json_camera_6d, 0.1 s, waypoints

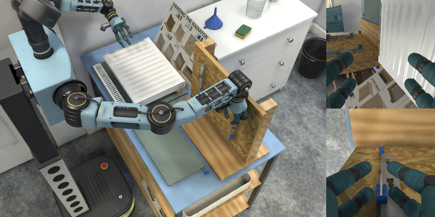R 283 33 1352, 8 57 82, -50 -69 52, 17, tips 19 -18 131, 19 15 131, -19 18 131, -19 -18 131. L -189 -356 1756, 52 85 -10, -23 25 94, 64, tips 19 40 131, 19 -40 131, -19 -40 131, -19 40 131. Base. Camera 1415, -2 -60 -80
{"right": {"position": [0.283, 0.033, 1.352], "rotation": [-0.861, 0.455, -0.228, -0.502, -0.688, 0.524], "gripper": 0.017, "thumb": [0.019, -0.018, 0.131], "index": [0.019, 0.015, 0.131], "middle": [-0.019, 0.018, 0.131], "ring": [-0.019, -0.018, 0.131]}, "left": {"position": [-0.189, -0.356, 1.756], "rotation": [-0.821, 0.468, -0.327, -0.232, 0.250, 0.940], "gripper": 0.064, "thumb": [0.019, 0.040, 0.131], "index": [0.019, -0.040, 0.131], "middle": [-0.019, -0.040, 0.131], "ring": [-0.019, 0.040, 0.131]}, "base": [0.000, 0.000, 0.000]}

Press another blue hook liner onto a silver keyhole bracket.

{"right": {"position": [0.261, 0.034, 1.332], "rotation": [-0.861, 0.455, -0.228, -0.502, -0.688, 0.524], "gripper": 0.025, "thumb": [0.019, -0.020, 0.131], "index": [0.019, 0.021, 0.131], "middle": [-0.019, 0.022, 0.131], "ring": [-0.019, -0.023, 0.131]}, "left": {"position": [-0.189, -0.356, 1.756], "rotation": [-0.823, 0.473, -0.314, -0.224, 0.238, 0.945], "gripper": 0.064, "thumb": [0.019, 0.040, 0.131], "index": [0.019, -0.040, 0.131], "middle": [-0.019, -0.040, 0.131], "ring": [-0.019, 0.040, 0.131]}, "base": [0.000, 0.000, 0.000]}
